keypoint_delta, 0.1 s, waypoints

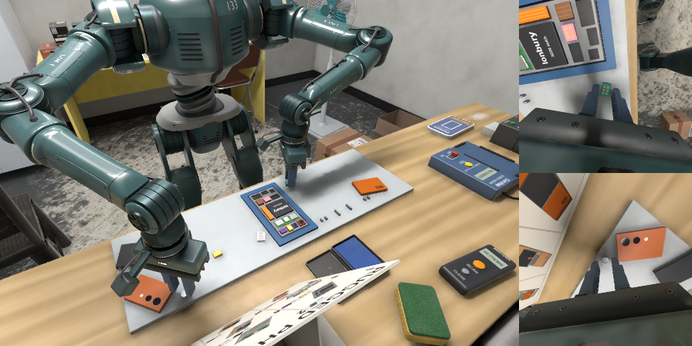R -146 489 290, 0 100 1, -97 0 25, 22. L 83 502 621, 0 100 0, -12 0 99, 23. Base. Camera 533, 0 61 79, 100 1 0

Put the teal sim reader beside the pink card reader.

R500500501500499499500499498 L500503501500500498500500498 B500501500
